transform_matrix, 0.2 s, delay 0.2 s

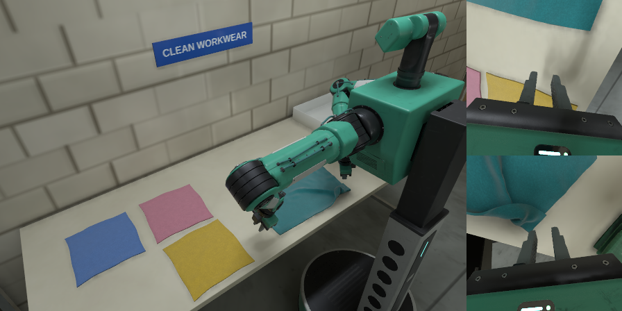R 241 -51 101, 15 -36 -92, 68 -64 36, 24. L 253 453 81, 32 1 -95, -95 0 -32, 24. Base. Camera -400 973 1025, 69 -44 -58, -57 -82 -5
right matrix: 0.715 0.683 0.150 0.241 0.683 -0.637 -0.356 -0.051 -0.148 0.357 -0.922 0.101; gripper: 0.024
left matrix: 0.005 -0.947 0.320 0.253 -1.000 -0.002 0.008 0.453 -0.007 -0.320 -0.947 0.081; gripper: 0.024
base: 0.000 0.000 0.000

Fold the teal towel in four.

right matrix: 0.840 0.540 0.058 0.258 0.540 -0.819 -0.195 -0.058 -0.058 0.194 -0.979 0.116
left matrix: 0.010 -0.987 0.162 0.298 -1.000 -0.008 0.009 0.474 -0.007 -0.162 -0.987 0.099
